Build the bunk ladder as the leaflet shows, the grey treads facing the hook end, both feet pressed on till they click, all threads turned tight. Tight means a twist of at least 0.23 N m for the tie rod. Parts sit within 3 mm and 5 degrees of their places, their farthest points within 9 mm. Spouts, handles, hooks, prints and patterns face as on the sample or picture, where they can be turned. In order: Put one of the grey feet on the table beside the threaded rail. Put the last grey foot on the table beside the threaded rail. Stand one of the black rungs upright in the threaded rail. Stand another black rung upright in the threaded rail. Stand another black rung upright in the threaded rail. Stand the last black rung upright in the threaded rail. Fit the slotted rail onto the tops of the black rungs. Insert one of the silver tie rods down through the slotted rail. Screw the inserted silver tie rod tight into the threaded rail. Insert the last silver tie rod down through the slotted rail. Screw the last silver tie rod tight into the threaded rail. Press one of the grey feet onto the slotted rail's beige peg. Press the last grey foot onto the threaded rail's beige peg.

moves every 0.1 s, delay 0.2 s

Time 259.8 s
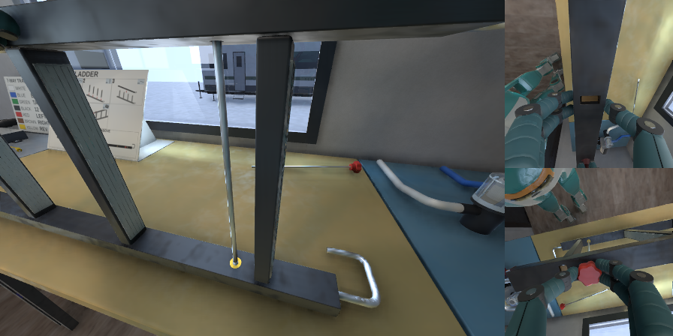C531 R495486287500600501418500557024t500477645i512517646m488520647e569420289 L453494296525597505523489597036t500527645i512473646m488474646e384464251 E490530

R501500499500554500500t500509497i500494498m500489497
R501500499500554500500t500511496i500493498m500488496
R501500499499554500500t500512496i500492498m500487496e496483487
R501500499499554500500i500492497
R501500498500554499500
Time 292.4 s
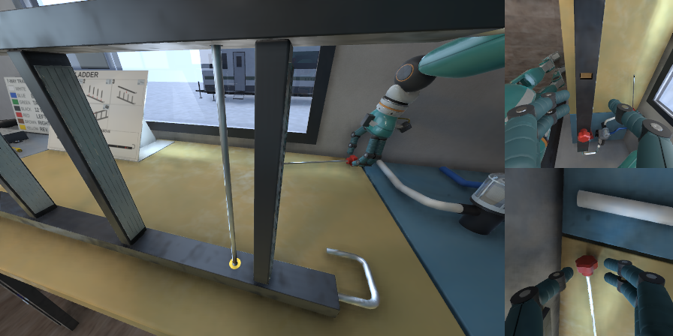C531 R582560371485597521501522402044t500469646i512530646m488530646e605477291 L453477297525597505523489597056t500537646i512465646m488464646e387454252 E490530

R499503491494503500500
R500501489493504501500
R500501489493504501500e497496502
R499502489494504500500e498496502
R498501490495504500500
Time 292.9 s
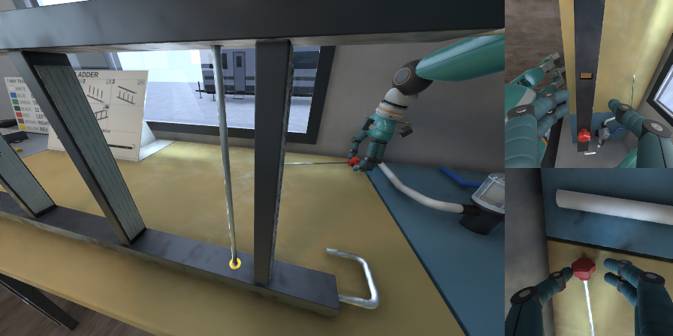C531 R581562367485598514495513401044t500469646i512530646m488530646e604478291 L453477297525597505523489597056t500537646i512465646m488464646e387454252 E490530

R499502489495504501500
R499502490495504501500
R499502494496503500500
R500502500
R500500503
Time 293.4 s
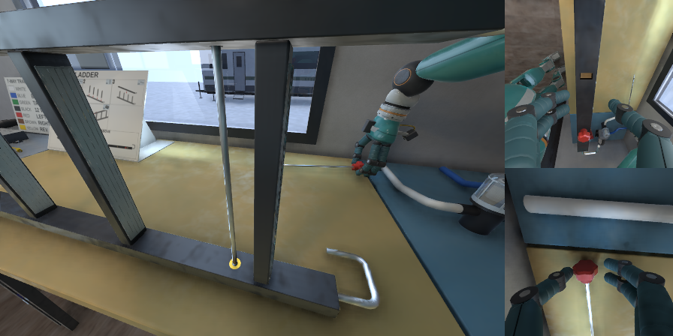C531 R581564361486599505487503401044t500469646i512530646m488530646e604477291 L453477297525597505523489597056t500537646i512465646m488464646e387454252 E490530

R500500502
hold
hold
R500501501t500502500i500499500m500499500
R499502501t500505500i500495500m500495500
Rt500505500
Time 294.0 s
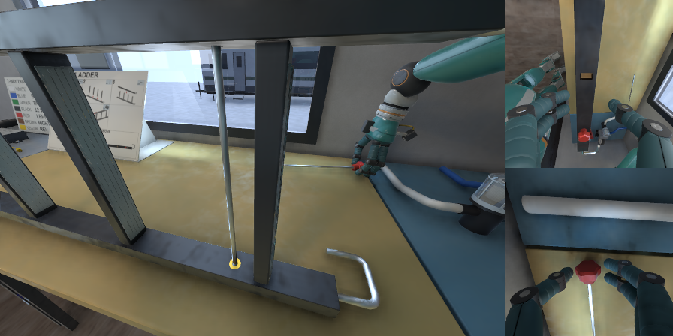C531 R581564362486599505487503401044t500469646i512530646m488530646e603477292 L453477297525597505523489597056t500537646i512465646m488464646e387454252 E490530

Rt500505500
R501500501t500505500i500496500m500496500
Rt500505500i500496500m500496500
R500500500t500505500i500496500m500496500
Rt500500499i500501500m500496500
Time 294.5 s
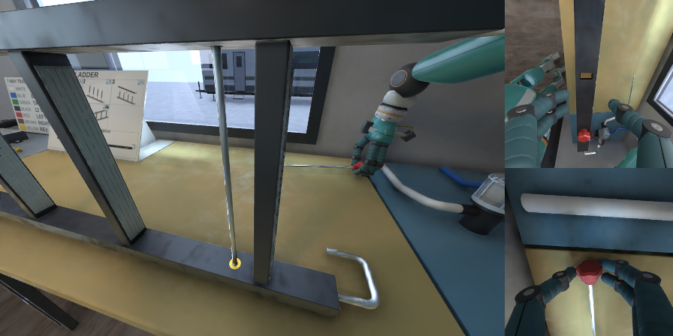C531 R581564363486599505487503401032t500475646i512525646m488524646e602478292 L453477297525597505523489597056t500537646i512465646m488464646e387454252 E490530

R500499500i500501500m500496500
R500493500t500499500m500496501
R500486500m500496500
R500482500m500495500
R500483500m500494500
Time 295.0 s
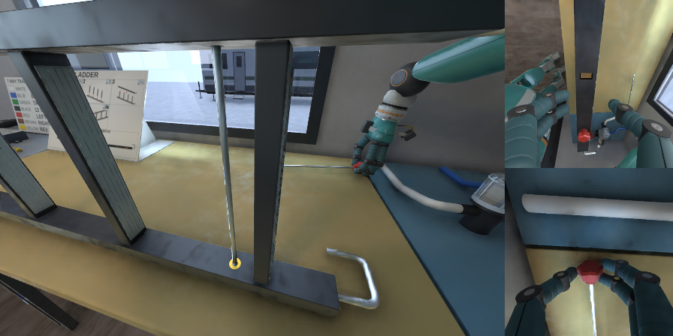C531 R581562363486599505487503401030t500475645i512525647m488519647e604476292 L453477297525597505523489597056t500537646i512465646m488464646e387454252 E490530

R500483500m500495500
R500484500m500495500
R501490500m500494500
R500497500m500495500
Rm500495500
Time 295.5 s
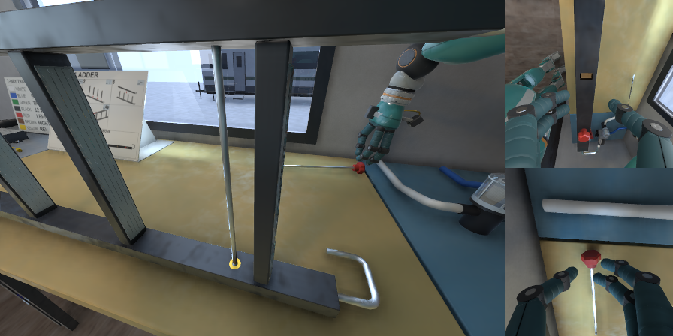C531 R581553363486599505487503401026t500475646i512525647m488512647e606472291 L453477297525597505523489597056t500537646i512465646m488464646e387454252 E490530

Rm500494500
Rt500514495i500490497m500491496
Rt500505500i500495500m500497500
Rt500505500i500495500
Rt500501502i500498501
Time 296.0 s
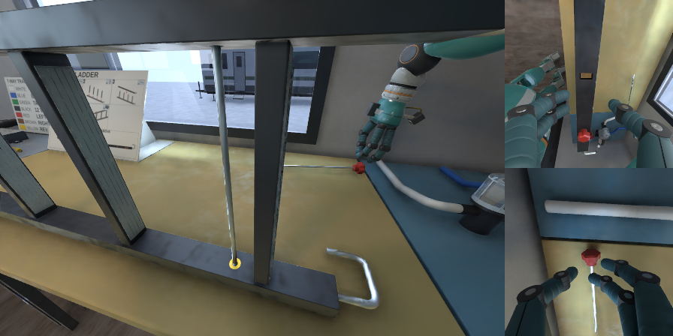C531 R581553363486599505487503401014t500481644i512522646m488503645e606472291 L453477297525597505523489597056t500537646i512465646m488464646e387454252 E490530

Rt500504501i500496501
Rt500505500i500496500
Rt500505500i500495500
Rt500506500i500495500
Rt500505500i500495500
